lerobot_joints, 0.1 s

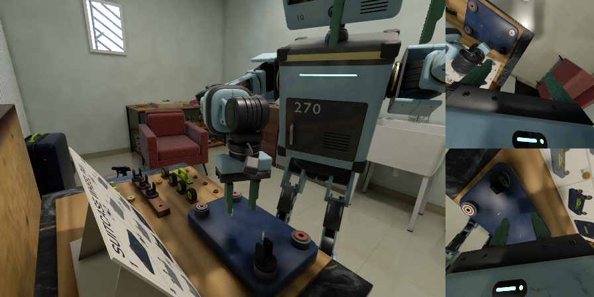R joints 92 13 -76 71 -109 93 5, 561 -65 171, 0 0 -100, 77 -64 0, 45. L joints 130 22 -76 79 107 -115 63, 485 118 513, 0 0 -100, 0 100 0, 110. Torso joints 468. Base. Camera 927 124 439, -79 -53 -31, -56 83 3
{"right_j1.pos": 91.7, "right_j2.pos": 13.4, "right_j3.pos": -76.3, "right_j4.pos": 70.6, "right_j5.pos": -108.7, "right_j6.pos": 93.2, "right_j7.pos": 4.5, "right_grip.pos": 41, "left_j1.pos": 130.3, "left_j2.pos": 22.0, "left_j3.pos": -76.1, "left_j4.pos": 78.7, "left_j5.pos": 107.2, "left_j6.pos": -114.7, "left_j7.pos": 63.2, "left_grip.pos": 100, "t1.pos": 468.4, "forward.pos": 0.0, "left.pos": 0.0, "turn_left.pos": 0.0}

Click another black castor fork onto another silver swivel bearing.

{"right_j1.pos": 90.4, "right_j2.pos": 20.7, "right_j3.pos": -76.2, "right_j4.pos": 76.5, "right_j5.pos": -108.1, "right_j6.pos": 92.6, "right_j7.pos": 0.8, "right_grip.pos": 41, "left_j1.pos": 130.3, "left_j2.pos": 21.9, "left_j3.pos": -76.1, "left_j4.pos": 78.7, "left_j5.pos": 107.2, "left_j6.pos": -114.7, "left_j7.pos": 63.2, "left_grip.pos": 100, "t1.pos": 468.4, "forward.pos": 0.0, "left.pos": 0.0, "turn_left.pos": 0.0}
